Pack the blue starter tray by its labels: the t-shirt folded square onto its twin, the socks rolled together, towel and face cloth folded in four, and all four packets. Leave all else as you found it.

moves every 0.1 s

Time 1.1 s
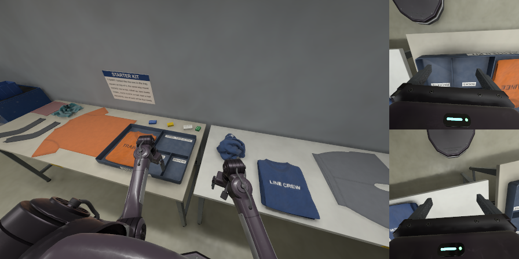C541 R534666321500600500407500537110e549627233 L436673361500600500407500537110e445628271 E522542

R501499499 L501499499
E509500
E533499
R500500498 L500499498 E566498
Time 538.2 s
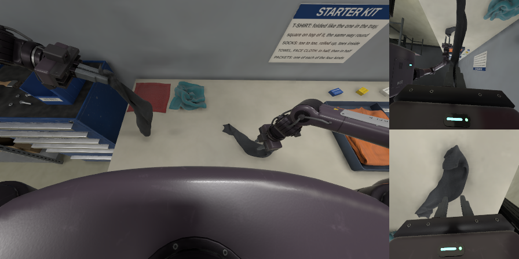C563 R577660309494600500507501400030e625553261 L433570328590544501498502600005e366549250 E500563

R496507497498509498500
R498503498
hold
hold
hold
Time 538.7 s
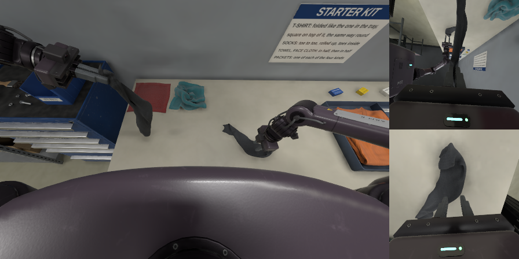C563 R576661309495600500502500400030e624554263 L433570328590544501498502600005e366549250 E500563

R501507499
R501515500
R501522500
R502525500
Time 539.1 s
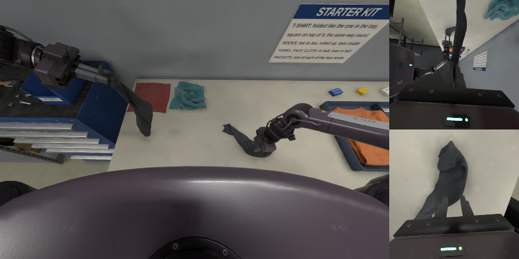C563 R576666309495600499502500400030e623556266 L433570328590544501498502600005e366549250 E500563

R503523499
R505518499
R507511499
R511505499501500502500
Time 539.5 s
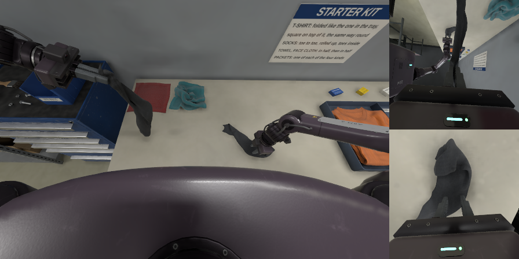C563 R578675309495600499502499400030e622559268 L433570328590544501498502600005e366549249 E500563

R518503498
R524502498500500503500
R527501498500500504500
R526500498500500504500
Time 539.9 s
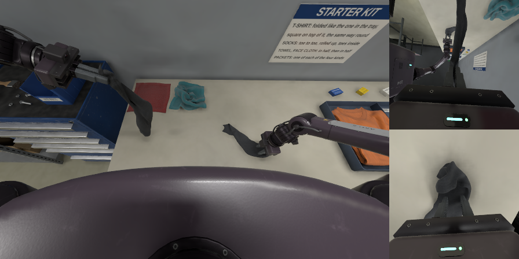C563 R588677309490600500502500400030e624557262 L433570328590544501498502600005e366549250 E500563

R524500498500500506500
R522500499500500509500
R521500498500500510500
R521500498500501510500
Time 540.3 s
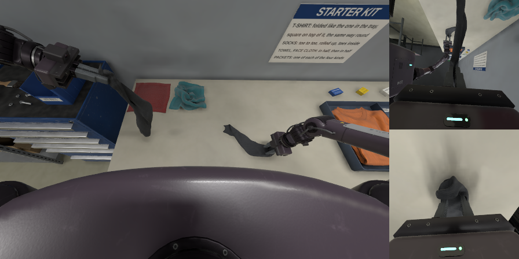C563 R598677309479598499502500400030e626556257 L433570328590544501498502600005e366549250 E500563

R521499498500501510500
R521499498500500509500
R522500498500500507500
R523500498500500505500
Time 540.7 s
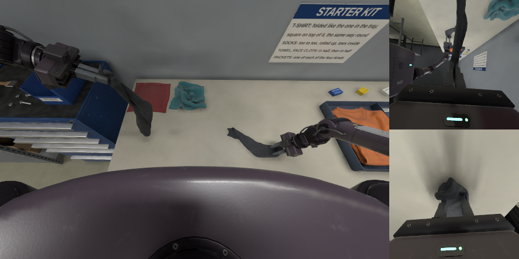C563 R607677308466594499501500400030e626556256 L433570328590544501498502600005e366549250 E500563

R525499498500500504500
R526499497500500503500
R525499497500500503500
R523500498500500503500
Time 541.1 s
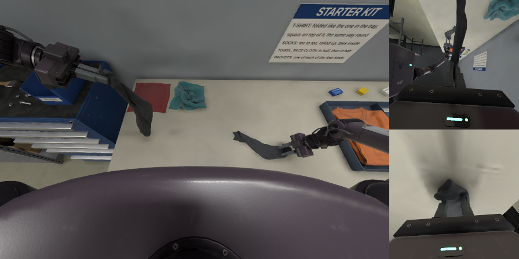C563 R618677308460592499501500400030e625558258 L433570328590544501498502600005e366549250 E500563

R520500499500500503500e496503512
R517499499500500503500
R514495500
R511492499
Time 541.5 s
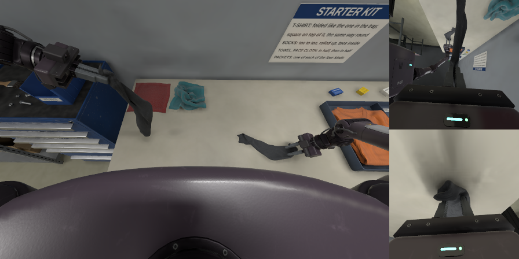C563 R626676307457590499501499400030e624559261 L433570328590544501498502600005e366549250 E500563

R508485501
R507479502
R506474504
R504472504
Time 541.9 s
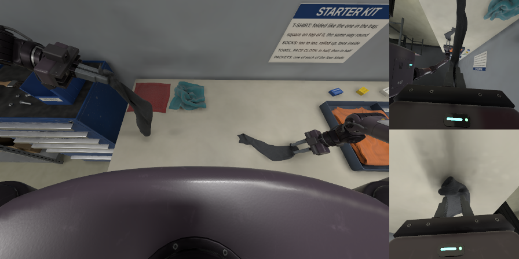C563 R630668309457590499501500400030e625556260 L433569328590544501498502600005e366549250 E500563

R502475504
R501481502
R499490501
hold
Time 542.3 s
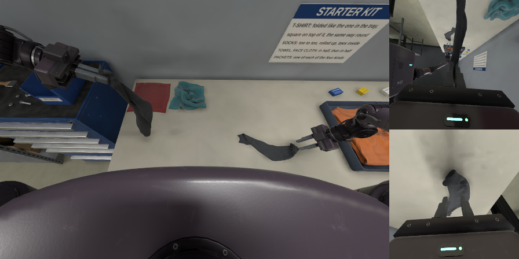C563 R630660310457590499501500400030e626553258 L433570328590544501498502600005e366549250 E500563

R500499499
R500499499
R499499499501499500500
R496497500501497499500
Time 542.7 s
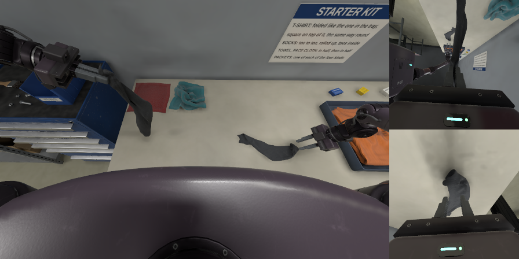C563 R630660310457590499502500400030e625553258 L433570328590544501498502600005e366549250 E500563

R494494500502494497507
R490493499503490496500
R487492499504487495512
R485492500505486494500
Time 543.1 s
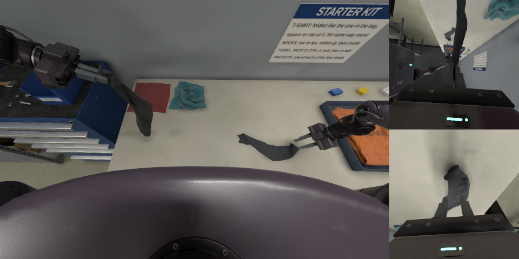C563 R627658311461592497513503401030e626552254 L433570328590544501498502600005e366549250 E500563

R486493500505486494517
R487495499504486494500
R487497500504486494505
R487497500505486494500
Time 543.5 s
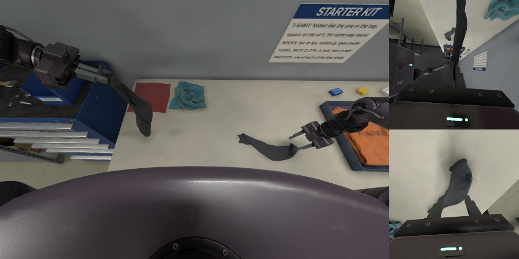C563 R622656311471596497535507407052e627551250 L433570328590544501498502600005e366549250 E500563

R487498499505486494505
R487498499504486494500
R487499499504486494504
R488499499504486495500
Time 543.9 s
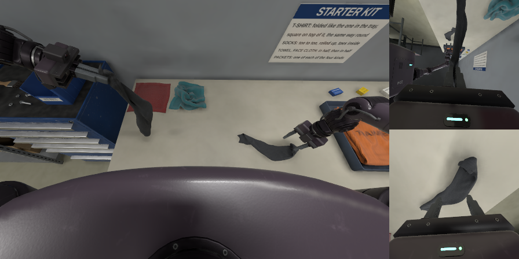C563 R616655311480598498555509417061e627550247 L433570328590544501498502600005e366549250 E500563

R488500499504486495505
R487501499503486496500
R487502499501485496504
R486504499501485497500
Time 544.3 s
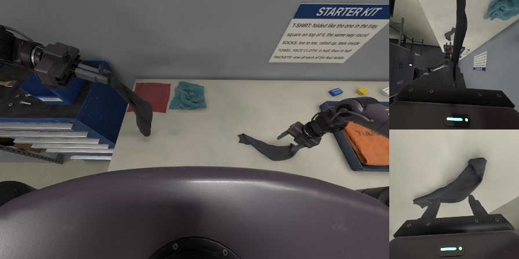C563 R610656311488599499574508434070e627551248 L433570328590544501498502600005e366549250 E500563

R486506499501485497504
R486508498501484497500
R487510498502484497505
R488512498502485497500
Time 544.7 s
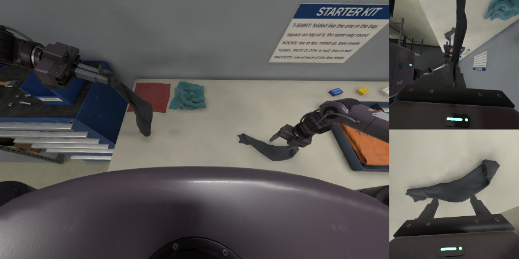C563 R604659311493600499588505453079e627551251 L433570328590544501498502600005e366549250 E500563

R490513499501485497504
R492515499501485497500e498501517
R493517499502485497500e497499517
R496521500502488497500e496503516
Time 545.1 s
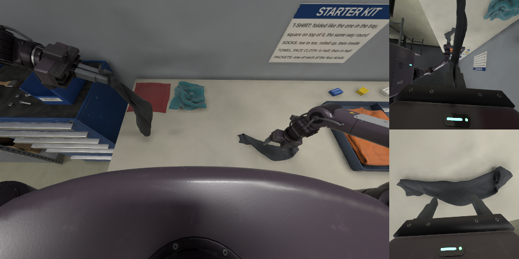C563 R600666311498600500597502475083e626552257 L433570328590544501498502600005e366549250 E500563

R499525499501492498500
R500526498500496499500
R500523499500499500503
R500513499e497508507
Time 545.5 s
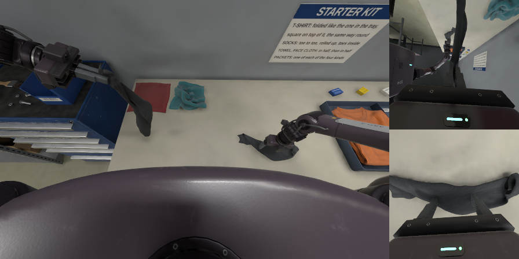C563 R600676311500600500598500483083e624555263 L433570328590544501498502600005e366549250 E500563

hold
hold
R500499499
R500500499
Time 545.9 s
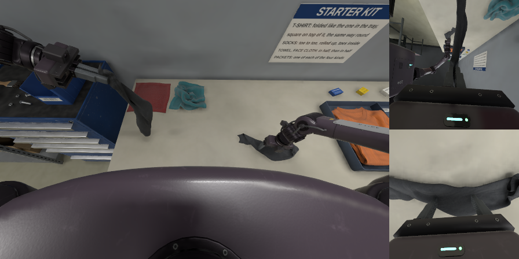C563 R600678311500600500598500482083e624556263 L433569328590544501498502600005e366549250 E500563

hold
R500500499500500500497
hold
hold
R500500499500500500496
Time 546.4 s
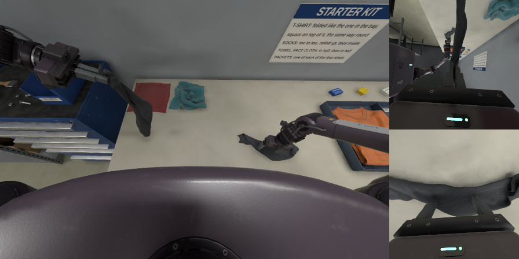C563 R600678311500600500598500482086e624556263 L433569328590544501498502600005e366549250 E500563

R500500499500500500509
R500501499
hold
hold
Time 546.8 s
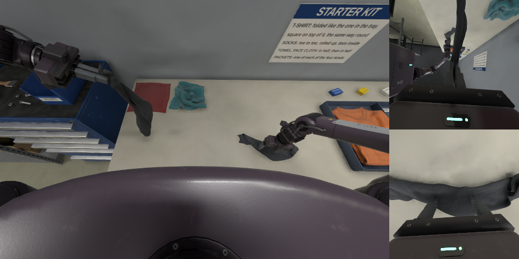C563 R600679311500600500598500482085e624556263 L433569328590544501498502600005e366549250 E500563

R500501499
hold
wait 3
R499500500500498500500
R498500502500495500500
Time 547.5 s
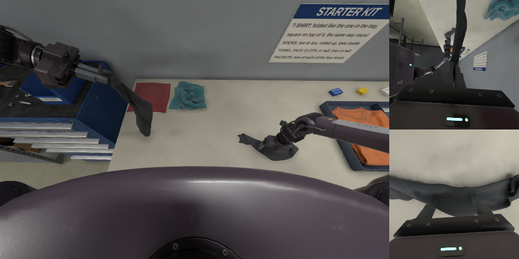C563 R599679311500600500599500484085e624556264 L433569328590544501498502600005e366549250 E500563

R496501505500491500500
R495501507500487500500
R493500508500484500500
R492501509501483500500
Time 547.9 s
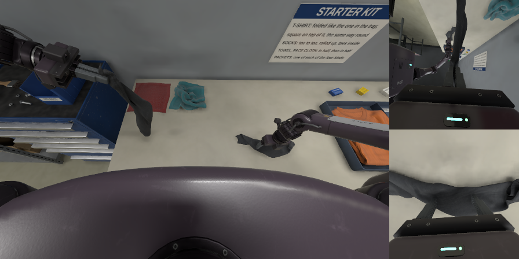C563 R597679314500600500600500504085e623556267 L433569328590544501498502600005e366549250 E500563

R493501509501484500500
R493500508500484500500
R493501508500484500500
R493501509500484500500
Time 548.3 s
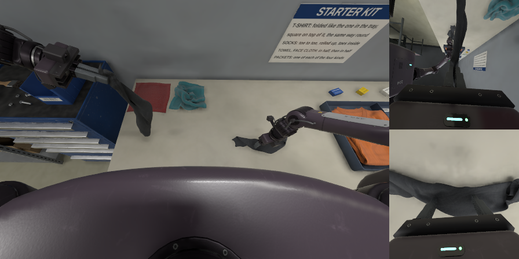C563 R594679318500600500597500525085e621557271 L433569328590544501498502600005e366549250 E500563

R493501509500483500500
R493501509500483500500
R493501508500484500500
R493501508501484500500
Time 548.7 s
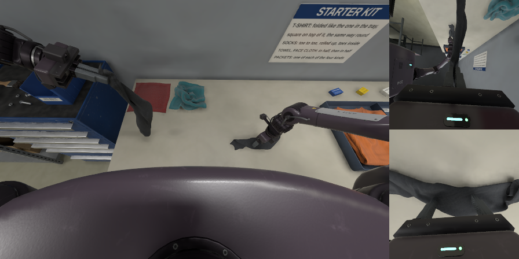C563 R591679322500600500586500551085e619557275 L433570328590544501498502600005e366549250 E500563

R493501508501484500500
R493501509500484500500
R493501509500484500500
R493501509500484500500
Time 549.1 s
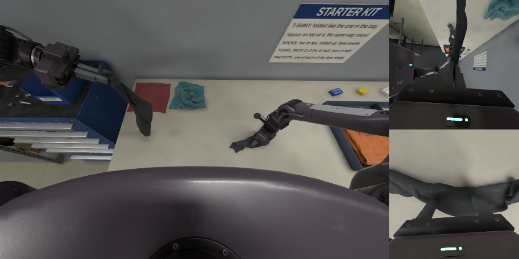C563 R588679326500600500571500570085e617557279 L433569328590544501498502600005e366549250 E500563

R493501509500484500500
R493501509501483500500
R493501509501483500500
R493501509500484500500
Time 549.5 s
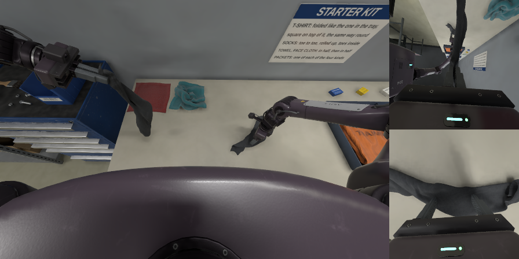C563 R585679330500600500552500585085e614557284 L433569328590544501498502600005e366549250 E500563

R493501509500484500500
R493501509500484500500
R493501508501484500500
R493501508501484501500
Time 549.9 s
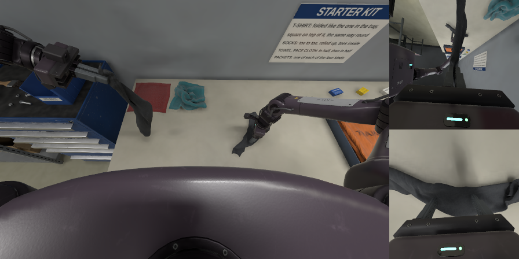C563 R582679333500600500533500594085e611557288 L433570328590544501498502600005e366549250 E500563

R493501509500484501500
R494501509500484500500
R494501508500483500500
R494501508500483500500
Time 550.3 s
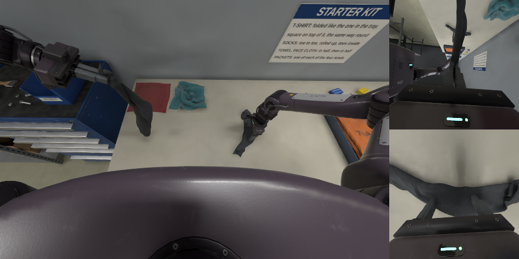C563 R579679338500600500506500600085e608557292 L433569328590544501498502600005e366549250 E500563

R493501509500484500500
R493501509500484500500
R494501508501485500500
R495501505500489500500
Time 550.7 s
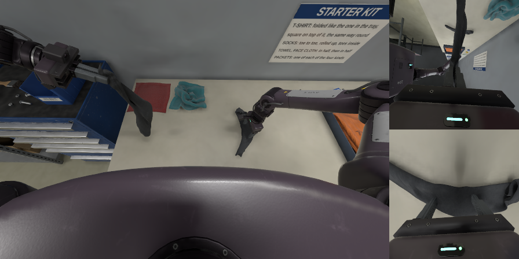C563 R576679341500600500484500599085e604556295 L433570328590544501498502600005e366549249 E500563

R497501503500493500500
hold
hold
hold
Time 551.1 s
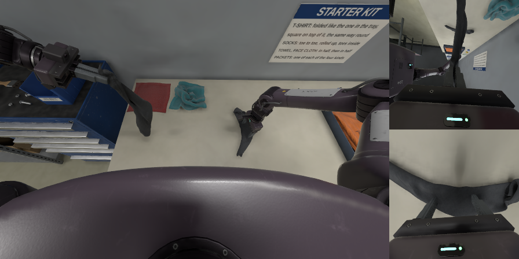C563 R575679342500600500480500598085e603556296 L433569328590544501498502600005e366549249 E500563

R501491499
R501481499500500501500
R501471499500500503500 L501499498
R501466498500501506491
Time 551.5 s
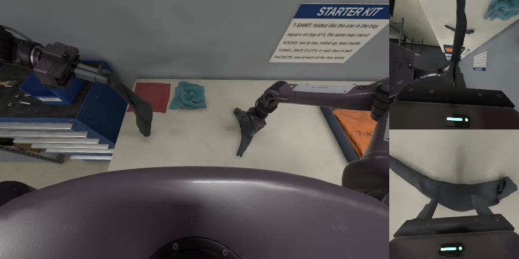C563 R575671342498600500480500598085e606552293 L433569328590544501498502600005e366549249 E500563

R503466498499502510500
R506468498498503513484
R509470497498504515500
R510471497498504515494
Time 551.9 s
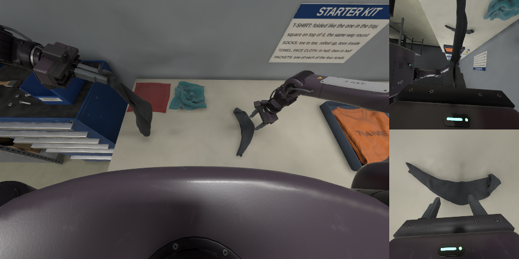C563 R578656341477597498485498599063e614547284 L433569328590544501498502600005e366549249 E500563

R513473496498503515500
R516473495499503515493
R518475494499503516500
R521477493498504516494
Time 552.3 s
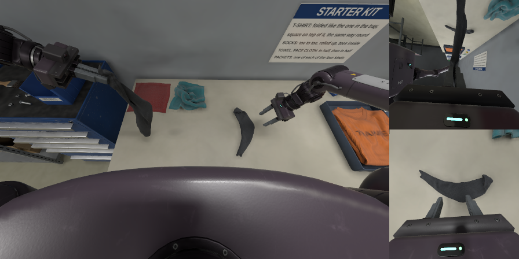C563 R584645340458591498489497599056e620546274 L433569328590544501498502600005e366549249 E500563

R523479493498504515500
R525481493498503515493e502498497
R527485492498503515500e498490504
R527487492499503514497e496489506
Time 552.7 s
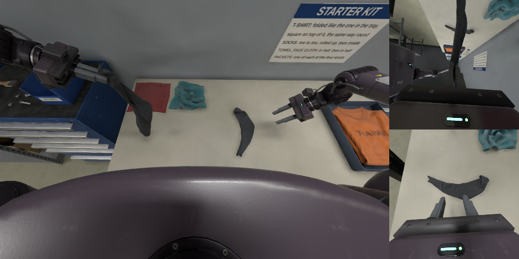C563 R596637337436577498496499600040e621544271 L433569328590544501498502600005e366549249 E500563

R524489493499502512500e496492509
R518494493499502508500
R509496496499501504500
hold
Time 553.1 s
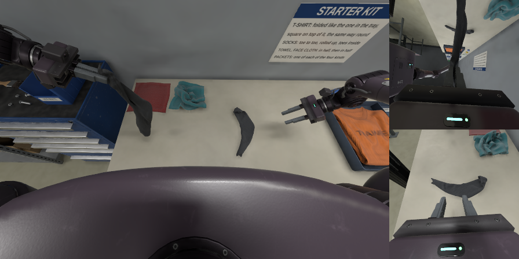C563 R603634335428570499498500600040e620542273 L433569328590544501498502600005e365549249 E500563

hold
hold
hold
hold
R499500498
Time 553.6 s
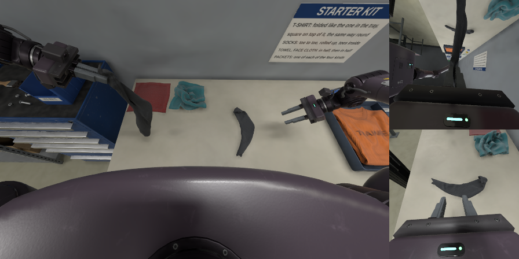C563 R603634335428570499498500600040e620542273 L433569328590544501498502600005e366549249 E500563

hold
hold
hold
B500498500
B500490500
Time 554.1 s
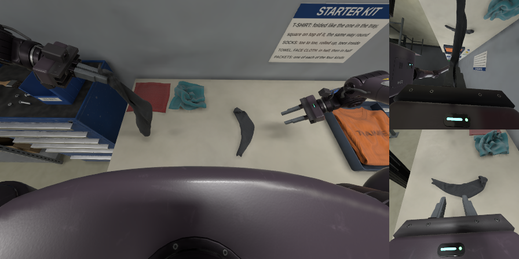C563 R603634335428570499498500600040e620542273 L433569328590544501498502600005e366549249 E500563

B500480500
B500469500
B500460500
B500453500
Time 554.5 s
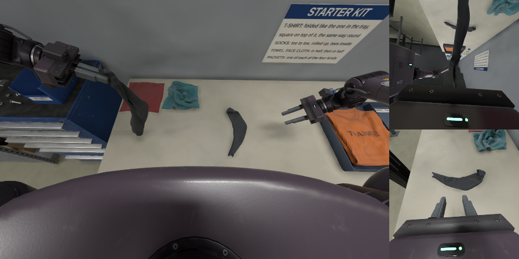C563 R604634335428570499498500600040e619542273 L433569328590544501498502600005e364549249 E500563

B500448500
R499499499 B500444500
B500442501
B500442501
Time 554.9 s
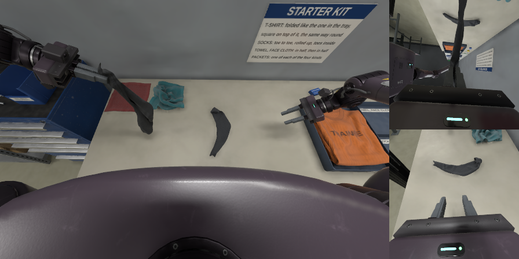C563 R603634335428570499498500600040e617542273 L433569328590544501498502600005e362549249 E500563

B500444500
B500449500
B500455500
B500462500
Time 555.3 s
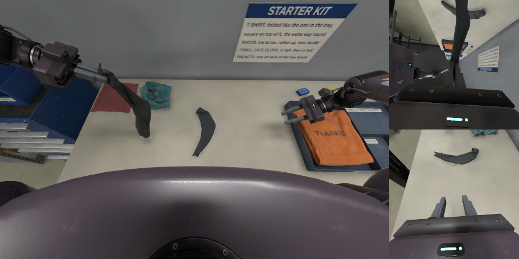C563 R602635335428569499498500600040e617542273 L432569328590544501498502600005e362549249 E500563

B500470500
B500480500
B500491500
hold
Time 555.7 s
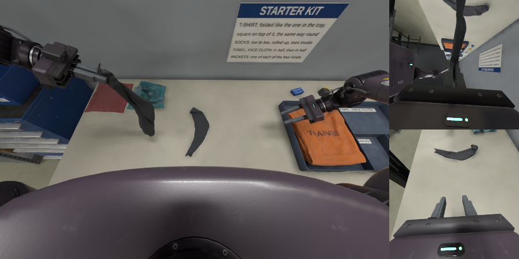C563 R601635335428569499498500600040e619542273 L432569328590544501498502600005e364549249 E500563

hold
hold
hold
hold
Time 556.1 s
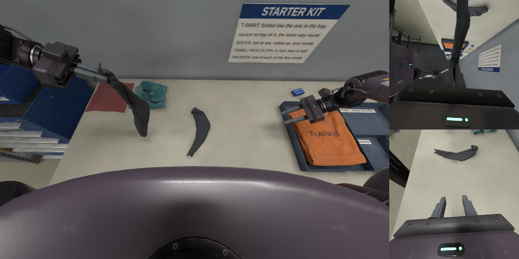C563 R603634335428570499498500600040e621542273 L433569328590544501498502600005e366549249 E500563

hold
hold
hold
hold
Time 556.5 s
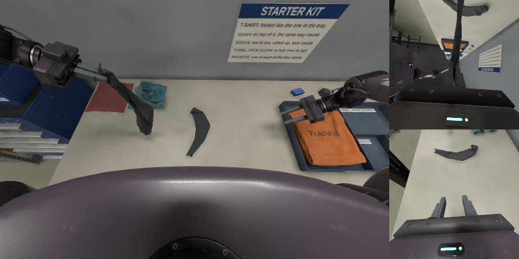C563 R603634335428570499498500600040e620542273 L433569328590544501498502600005e366549249 E500563

hold
hold
hold
hold
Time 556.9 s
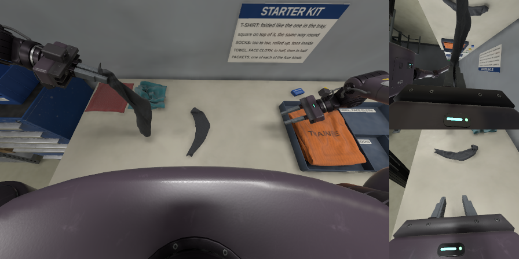C563 R602634335428570499498500600040e620542273 L433569328590544501498502600005e366549249 E500563

hold
hold
hold
hold
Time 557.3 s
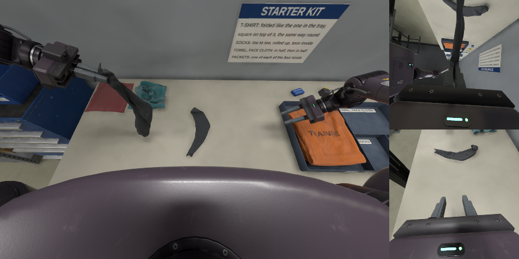C563 R603634335428570499498500600040e620542273 L433569328590544501498502600005e366549249 E500563

hold
hold
hold
hold
